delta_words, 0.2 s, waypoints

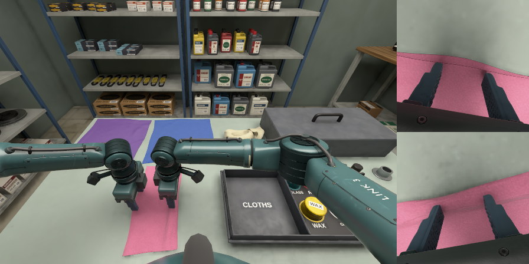R -84 518 294, -1 100 0, -1 0 -100, 55. L -198 518 286, 0 100 0, 1 0 100, 54. Base. Head 0 40. Camera 547, 0 64 77, 100 0 0

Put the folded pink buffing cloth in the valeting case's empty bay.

R right 1 down 9 L right 2 down 8 away 1 E500500
